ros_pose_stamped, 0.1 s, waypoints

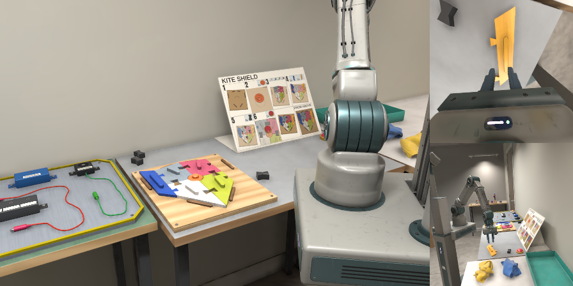R -47 -479 73, 0 0 -100, -82 58 0, 28. Base. Camera 238 807 569, 14 -92 -37, -99 -15 -1
pose: {position: {x: -0.0471, y: -0.4794, z: 0.0733}, orientation: {x: 0.460, y: -0.888, z: 0.002, w: 0.001}}
gripper: {position: 0.0279}
base: {forward: 0.0000, left: 0.0000, turn_left: 0.000}

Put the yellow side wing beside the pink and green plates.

pose: {position: {x: -0.0686, y: -0.4894, z: 0.0562}, orientation: {x: 0.441, y: -0.898, z: 0.002, w: 0.001}}
base: {forward: 0.0008, left: 0.0000, turn_left: 0.000}
